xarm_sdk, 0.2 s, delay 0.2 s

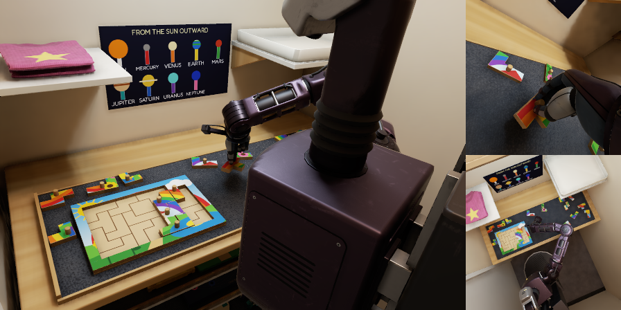R 468 -332 78, 0 0 -100, 58 -82 0, 6, tips 13 31 104, 20 50 105, 5 49 104, -8 35 52, -18 34 47. Base. Camera -66 323 572, 55 -68 -49, -75 -66 7
arm.set_servo_cartesian([468.4, -332.1, 78.0, -179.8, 0.0, 35.3])
arm.set_gripper_position(65)
arm.move_thumb(12.9, 30.6, 104.1)
arm.move_index(20.3, 50.1, 105.1)
arm.move_middle(5.2, 48.8, 104.5)
arm.move_ring(-8.1, 34.6, 51.9)
arm.move_little(-18.1, 33.7, 47.0)
base.move(0.0, 0.0, 0.0)

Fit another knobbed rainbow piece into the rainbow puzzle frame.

arm.set_servo_cartesian([504.1, -242.2, 77.7, -179.9, 0.3, 20.5])
arm.set_gripper_position(0)
arm.move_thumb(12.9, 33.6, 103.2)
arm.move_index(19.9, 48.7, 104.5)
arm.move_middle(5.2, 48.0, 103.8)
arm.move_ring(-8.2, 34.7, 51.9)
arm.move_little(-17.9, 33.7, 46.9)
base.move(0.0, -0.1, 0.0)
